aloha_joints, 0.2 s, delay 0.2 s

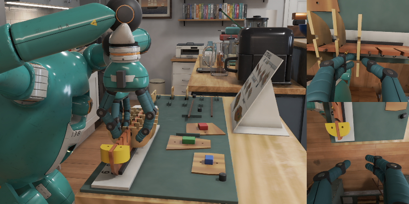R joints 114 108 -69 98 108 -104 20, 435 -466 166, 2 1 -100, 100 0 2, 34, tips 0 -26 145, 12 25 146, -12 25 147. L joints 140 4 -77 69 -71 92 4, 352 -225 95, 0 4 -100, -1 -100 -4, 17, tips 0 17 145, 12 -16 146, -12 -16 146. Torso joints 379. Base. Camera 594 -1109 384, -16 96 -23, 99 16 0
[2.449, 0.071, -1.340, 1.196, -1.241, 1.605, 0.074, 0.13, 0.000, 0.017, 0.145, 0.012, -0.016, 0.146, -0.012, -0.016, 0.146, 1.993, 1.888, -1.200, 1.708, 1.890, -1.812, 0.342, 0.27, 0.000, -0.026, 0.145, 0.012, 0.025, 0.146, -0.012, 0.025, 0.147, 0.379, 0.000, 0.000, 0.000]

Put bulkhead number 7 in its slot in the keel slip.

[2.504, 0.167, -1.285, 1.255, -1.182, 1.675, 0.137, 0.13, 0.000, 0.017, 0.145, 0.012, -0.016, 0.146, -0.012, -0.017, 0.146, 1.994, 1.886, -1.200, 1.708, 1.890, -1.813, 0.344, 0.27, 0.000, -0.026, 0.145, 0.012, 0.026, 0.146, -0.012, 0.025, 0.147, 0.380, 0.000, 0.000, 0.000]
